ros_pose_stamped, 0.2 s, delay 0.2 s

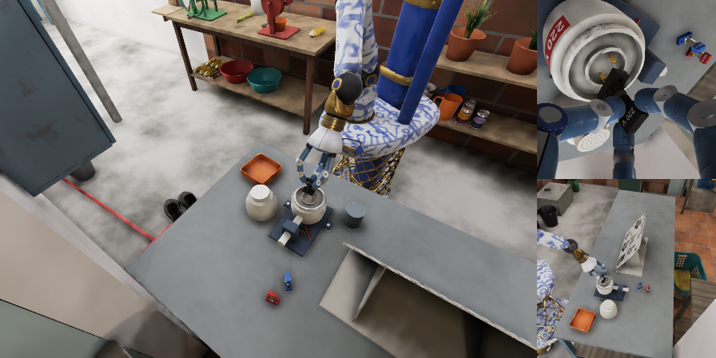R 494 282 153, 53 24 -81, 74 35 58, 15, tips 0 -10 144, 16 6 146, -17 7 146. Camera 809 649 716, -29 -58 -76, -86 50 -5
pose: {position: {x: 0.4943, y: 0.2815, z: 0.1532}, orientation: {x: 0.511, y: 0.804, z: 0.256, w: 0.166}}
gripper: {position: 0.0146}
thumb: {thumb_x: 0.0000, thumb_y: -0.0100, thumb_z: 0.1437}
index: {index_x: 0.0163, index_y: 0.0065, index_z: 0.1460}
middle: {middle_x: -0.0169, middle_y: 0.0069, middle_z: 0.1460}

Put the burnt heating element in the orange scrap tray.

pose: {position: {x: 0.5171, y: 0.1997, z: 0.1527}, orientation: {x: 0.498, y: 0.811, z: 0.259, w: 0.163}}
gripper: {position: 0.0000}
thumb: {thumb_x: 0.0000, thumb_y: -0.0075, thumb_z: 0.1425}
index: {index_x: 0.0052, index_y: 0.0031, index_z: 0.1412}
middle: {middle_x: -0.0058, middle_y: 0.0035, middle_z: 0.1412}
